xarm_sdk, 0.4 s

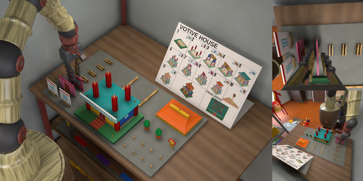R 553 259 81, 0 0 -100, 100 -6 0, 20. Base. Camera -306 -777 1461, 52 41 -75, 62 -78 0
arm.set_servo_cartesian([553.2, 259.0, 80.7, -179.9, 0.2, 86.5])
arm.set_gripper_position(126)
base.move(0.0, 0.0, 0.0)

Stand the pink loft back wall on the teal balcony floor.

arm.set_servo_cartesian([553.2, 259.3, 77.9, -179.9, 0.2, 86.4])
arm.set_gripper_position(0)
base.move(0.2, 0.1, 0.0)
